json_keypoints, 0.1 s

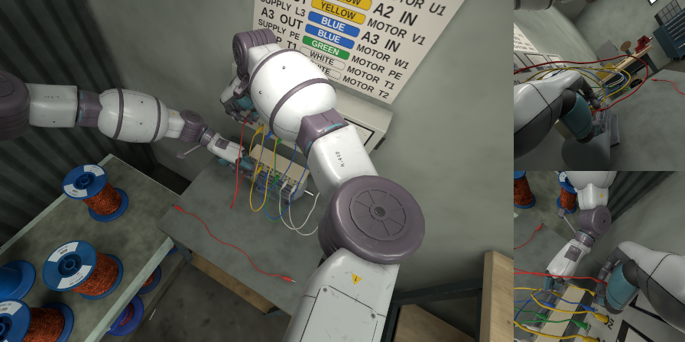R 825 142 292, 13 -42 -90, 6 91 -41, 0, tips 24 45 133, 27 70 135, 9 55 80. L 741 87 132, 11 -57 -81, -4 82 -58, 0, tips 24 -44 133, 27 -70 135, 9 -56 79. Base. Camera 336 -116 879, 49 20 -85, 49 -87 8
{"right": {"points": [809.4, 192.5, 400.3, 823.9, 133.2, 296.5, 825.2, 151.4, 288.3], "thumb": [23.8, 44.7, 132.7], "index": [27.4, 70.5, 134.7], "middle": [8.9, 55.0, 79.5]}, "left": {"points": [727.5, 155.9, 229.6, 740.8, 95.6, 126.2, 741.6, 79.3, 137.7], "thumb": [24.0, -44.3, 132.7], "index": [27.2, -70.3, 134.9], "middle": [8.8, -55.6, 78.5]}, "base": [0.0, 0.0, 0.000]}

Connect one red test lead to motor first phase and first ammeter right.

{"right": {"points": [812.4, 192.0, 399.7, 827.9, 132.7, 296.0, 829.1, 151.1, 287.6], "thumb": [24.7, 49.7, 130.6], "index": [28.2, 65.9, 132.5], "middle": [8.9, 55.0, 79.4]}, "left": {"points": [729.0, 154.6, 229.3, 742.7, 94.5, 125.9, 743.5, 78.1, 137.4], "thumb": [24.8, -49.2, 130.5], "index": [27.6, -65.5, 132.7], "middle": [8.8, -55.6, 78.4]}, "base": [0.1, 0.0, 0.000]}
